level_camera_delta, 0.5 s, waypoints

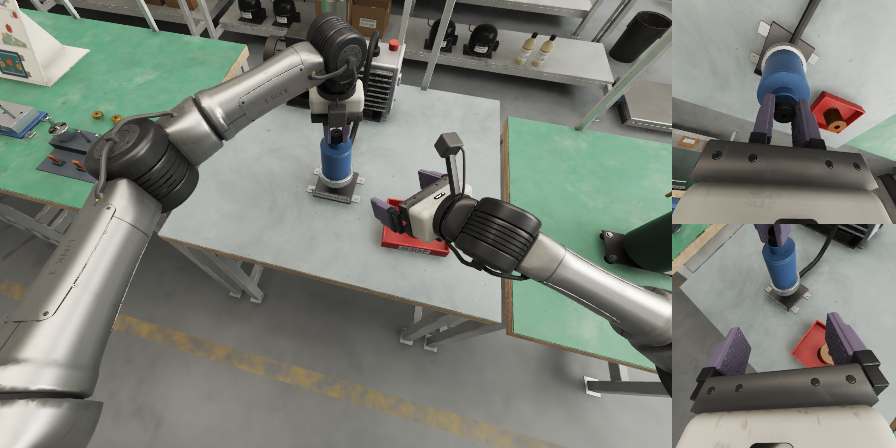R 115 410 274, -47 54 70, 83 0 56, 94. L 1 435 444, 0 100 0, 100 0 4, 24. Camera 621, 0 88 47, 100 0 0

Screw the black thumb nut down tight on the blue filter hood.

R500500500500500500500 L500500500500624500476
